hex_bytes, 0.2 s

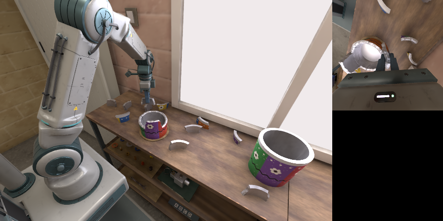R -110 437 684, -1 100 -5, 3 5 100, 12. Camera 579, -1 60 80, 100 2 0

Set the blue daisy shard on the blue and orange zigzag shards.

7807D687D8187DB652FFF
